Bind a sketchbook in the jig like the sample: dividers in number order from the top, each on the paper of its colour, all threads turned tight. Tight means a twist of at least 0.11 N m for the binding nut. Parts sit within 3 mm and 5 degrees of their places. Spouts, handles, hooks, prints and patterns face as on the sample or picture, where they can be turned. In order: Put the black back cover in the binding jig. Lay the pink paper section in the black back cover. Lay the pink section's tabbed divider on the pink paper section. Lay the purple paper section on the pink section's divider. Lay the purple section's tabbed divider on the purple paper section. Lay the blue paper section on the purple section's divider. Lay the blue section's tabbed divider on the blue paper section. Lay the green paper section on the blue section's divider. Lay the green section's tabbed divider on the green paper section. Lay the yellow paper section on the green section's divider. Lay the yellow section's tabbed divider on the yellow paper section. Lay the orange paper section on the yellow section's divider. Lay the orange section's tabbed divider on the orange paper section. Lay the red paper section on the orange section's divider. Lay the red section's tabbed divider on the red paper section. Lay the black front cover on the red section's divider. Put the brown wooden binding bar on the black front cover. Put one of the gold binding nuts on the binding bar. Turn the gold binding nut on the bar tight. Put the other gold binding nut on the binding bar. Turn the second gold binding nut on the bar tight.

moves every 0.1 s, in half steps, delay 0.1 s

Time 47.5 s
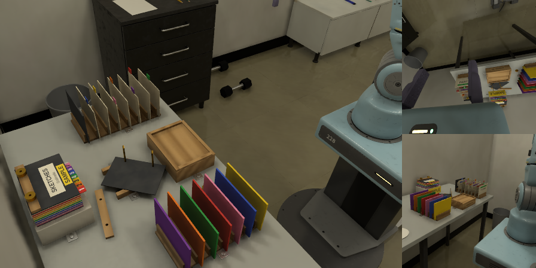C542 R565606512500600500555500416072e618522459

hold
B505500494
B516500479
B529501462
B539502451
B537502450
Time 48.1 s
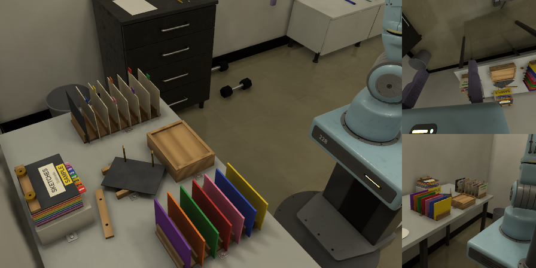C542 R562605514500600500546500411072e609522456

B518502459
B502501476
hold
hold
hold
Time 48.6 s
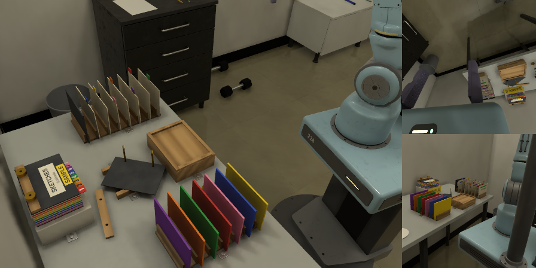C542 R564606518500600500539500408072e607522456

hold
hold
hold
hold
E509496
E532485
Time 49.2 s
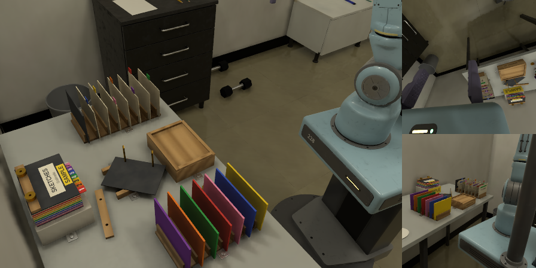C542 R564606518500600500539500408072e607522456

E562472
E583462
E584462
E563471
hold
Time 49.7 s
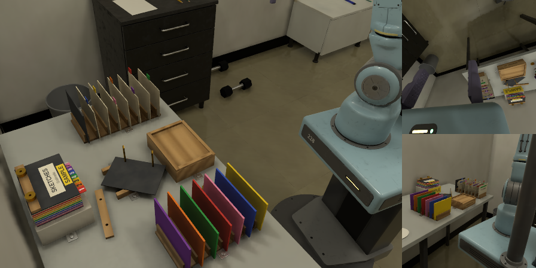C542 R564606518500600500539500408072e607522456

hold
hold
hold
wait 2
R498500498500500500460
R492506488500502500460
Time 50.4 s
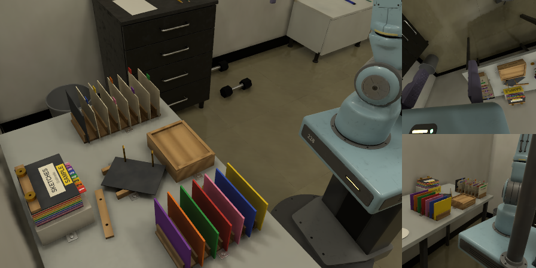C542 R564606518500600500539500408072e607522456

R482512476500504500460
R462522454500506500460
R446532432500510500466
R438538420500512500500
R436540418500514500500
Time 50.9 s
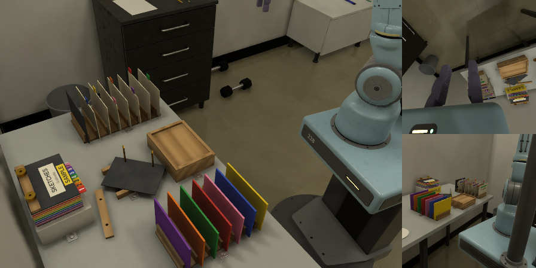C542 R554611505500600500533500406017e603522453

R436540418500514500500
R434540414500512500500
R434540416500512500500
R434542416500514500500
R434542416500514500500
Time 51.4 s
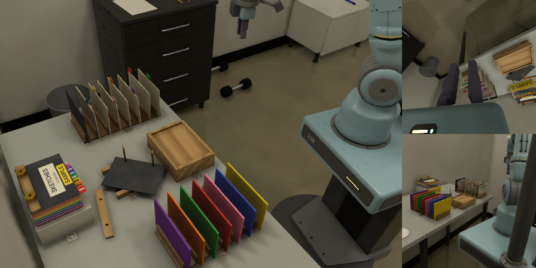C542 R536623482500600500521500402017e592525449

R434540416500514502500
R434540418500514502500
R434540416500514500500
R434540414500512500500
R436540418500512500500
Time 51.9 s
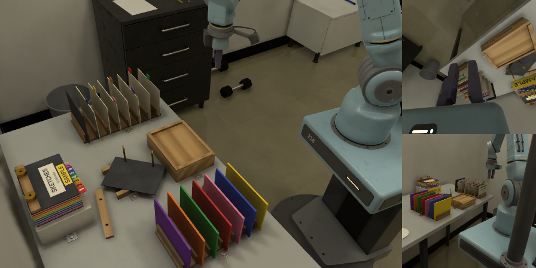C542 R518634459500600501508501400017e576532442

R434542418500514500500
R434542418500514500500
R434540416498514502500
R434540418498512502500
R434542416500512500500
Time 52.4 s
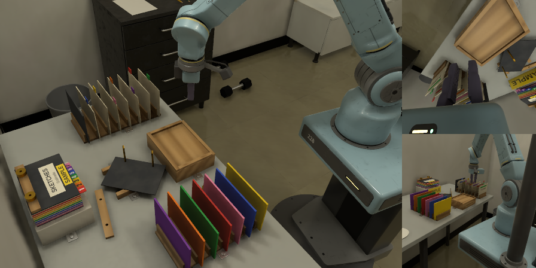C542 R499645436500600500495500400017e560543431

R436542416500514500500
R436540418500514500500
R438538424500512500500
R452532440500510502500
R468524458500506502500
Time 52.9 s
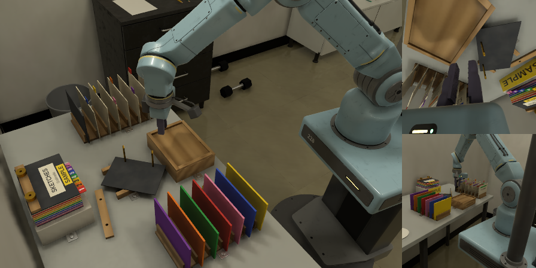C542 R483656415501600500484501401017e548557419

R482514478500504500500
hold
hold
hold
hold
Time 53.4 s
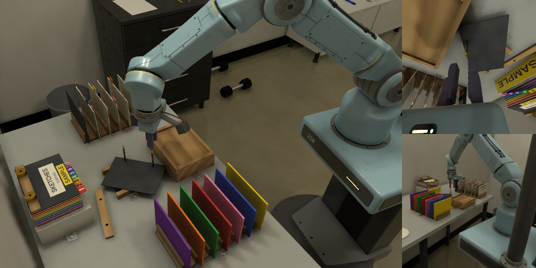C542 R479659409500600501480501402017e545562416

R500506500
R498514500498498500500
R498526500
R498534502
R498540502500500502500
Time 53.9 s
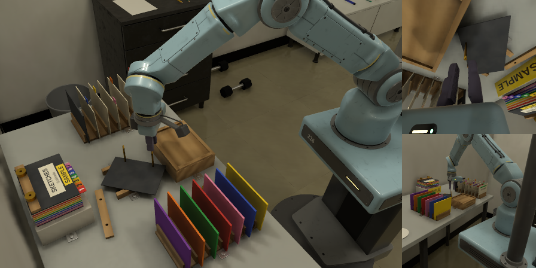C542 R478664409500600500481500402017e543565416

R498542502
R500536502
R502528502
R502518504
R502510502
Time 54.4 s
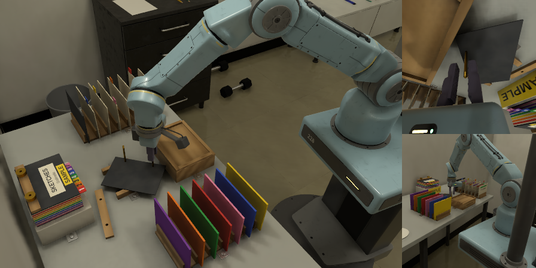C542 R478673410500600500481500402017e540569416

R500504502
hold
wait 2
R500500498500500500483
hold
R500500500
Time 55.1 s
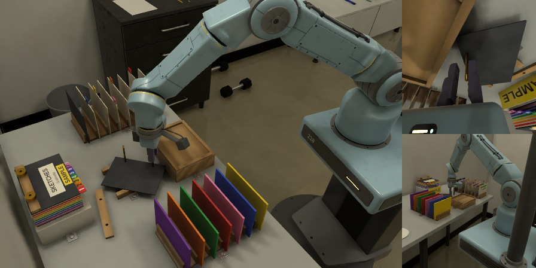C542 R478673410499600500481500402009e540570416

hold
hold
hold
R500494500
R500482500
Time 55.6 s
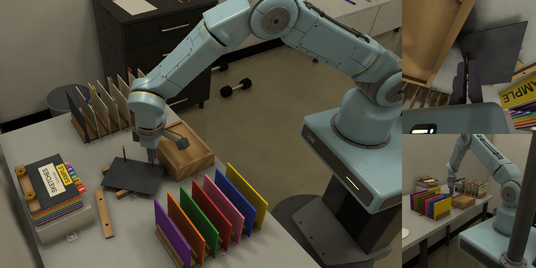C542 R478673410500600500481500402004e540569416

R500464500500498500500
R500444500500496500500
R500440504500488500500
R502452508500476500500
R502474512500462500500
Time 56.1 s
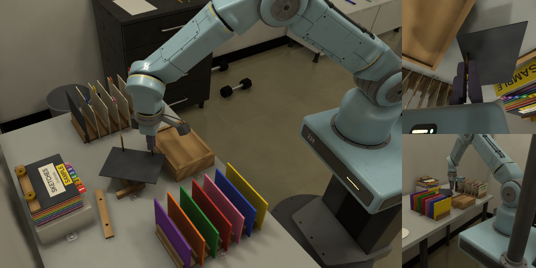C542 R479660411500600500491500400004e545562418

R502488514498450500500
R504498516498444500500
R504500516500444502500
R504498516500444502500
R504498518500442500500
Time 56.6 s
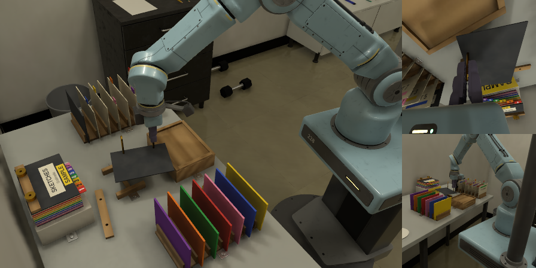C542 R479659415500600499537500407004e545560424

R504500518500442500500
R504500516500442502500
R504500516500442502500
R504500516500442500500
R504500516500444500500
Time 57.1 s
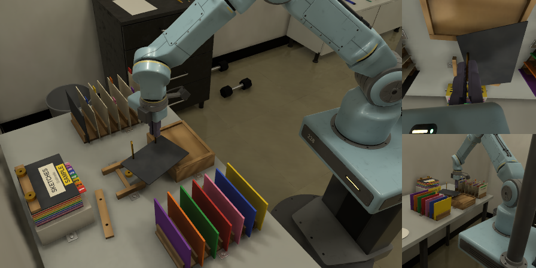C542 R481659420500600500584500446004e545559434

R504500518500442500500
R504498518500442500500
R504500518498442500500
R504500516498442502500
R504500516500442502500
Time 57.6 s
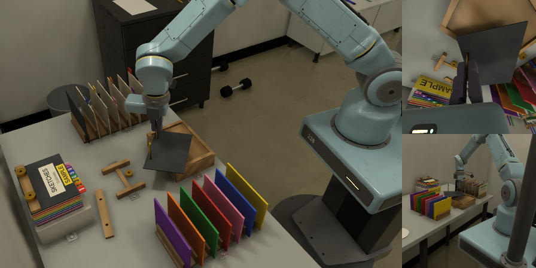C542 R482659425500600500600500499004e545559443

R504498516500442500500
R504498516500444500500
R504502516500448500500
R502508514500454500500
R502514510500466500500
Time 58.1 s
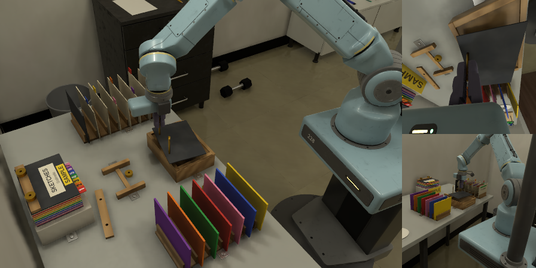C542 R483660430500600500588500548004e545560450

R502516504500482500500
R500512502500494500500
R500506502
R500502500
hold
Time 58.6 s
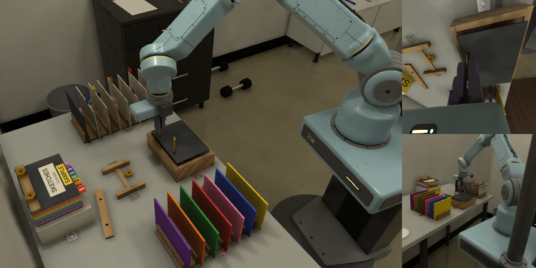C542 R483662430499600500583500556004e544562451

hold
hold
R502502502498498498500
R502506502
R502510504496500498500
R502512502496498496500
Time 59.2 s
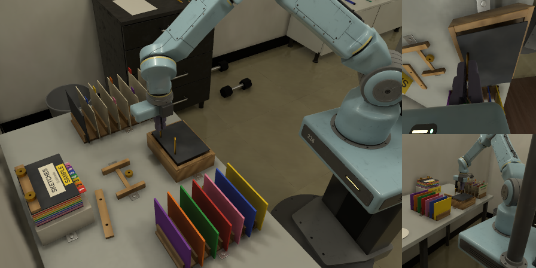C542 R483664431501600499583500556004e544563452

R498510504
R496508502
R496504500500502502500
R498502498504500504500
R500504498
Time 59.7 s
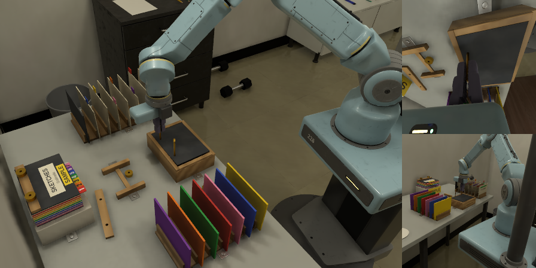C542 R483666431501600499582500557004e543564452

R502506498502500502500
R502506500
hold
R502502500
hold
R500502500500500500500
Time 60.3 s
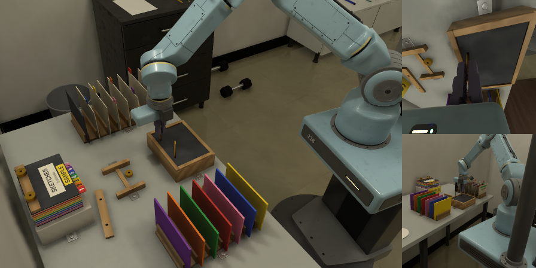C542 R483667431500600500582500557004e543564451

hold
R500500500500500500513
hold
hold
hold
